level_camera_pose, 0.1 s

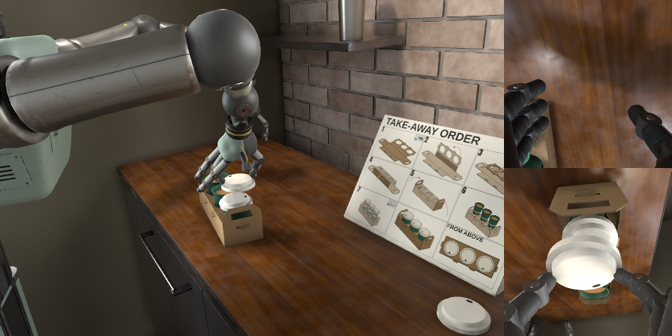R -71 379 943, -14 90 41, -95 0 -32, 63, tips 0 -45 145, 23 96 135, 0 36 147, -23 92 138. L -43 400 1305, 0 100 0, 97 0 25, 89, tips 0 54 145, 23 -54 147, 0 -53 147, -23 -52 147. Base. Camera 1452, -3 36 93, 100 8 0
R482595486486590541405500468063t500500500i500500500m500500500r500500500 L489600576500600500597500525089t500500500i500500500m500500500r500500500 B500500500

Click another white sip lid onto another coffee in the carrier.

R477595499486590542405501468049t500503500m500495500 L489600576500600500597500525090
